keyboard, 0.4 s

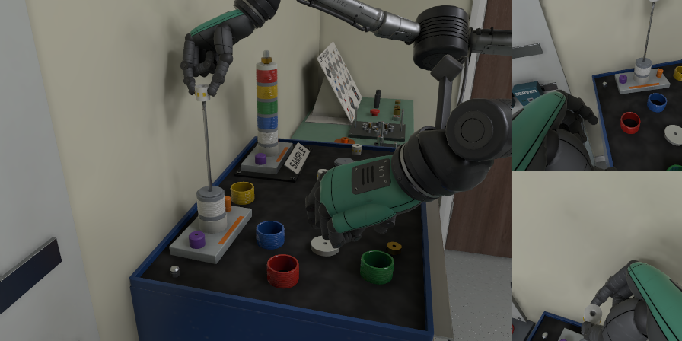R -93 178 731, -17 87 -47, -95 0 33, 10, tips 15 28 124, 15 61 125, 7 45 63, -10 43 56, -22 41 51. L 105 289 478, 8 87 49, 99 0 -15, 40, tips 15 -9 125, 15 -85 125, 6 -43 74, -10 -40 66, -21 -39 60. Base. Camera 461, -1 41 91, 100 3 0

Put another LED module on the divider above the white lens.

R> f62 x10 L> x1
